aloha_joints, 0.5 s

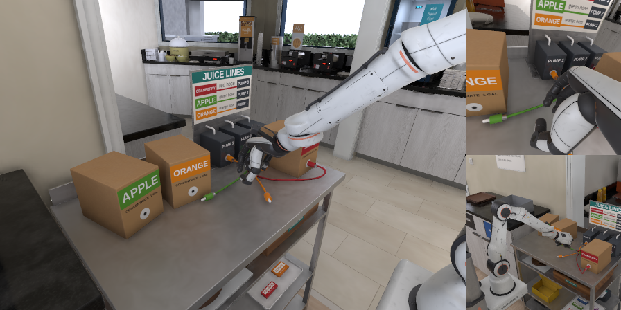R joints 8 8 126 -107 0 144, 660 -40 65, 29 32 -90, 80 -60 5, 14, tips 25 41 154, 25 92 156, 8 61 105, -14 57 94, -30 56 84. Torso joints 466. Base. Camera 172 521 504, 62 -66 -44, -72 -69 2
[0.140, 0.137, 2.199, -1.866, 0.007, 2.505, 0.10, 0.025, 0.041, 0.154, 0.025, 0.092, 0.156, 0.008, 0.061, 0.105, -0.014, 0.057, 0.094, -0.030, 0.056, 0.084, 0.466, 0.000, 0.000, 0.000]

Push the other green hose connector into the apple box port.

[0.213, 0.231, 2.060, -1.863, -0.258, 2.385, 0.10, 0.025, 0.042, 0.154, 0.025, 0.092, 0.156, 0.008, 0.061, 0.105, -0.014, 0.057, 0.093, -0.030, 0.056, 0.084, 0.466, 0.000, 0.000, 0.000]
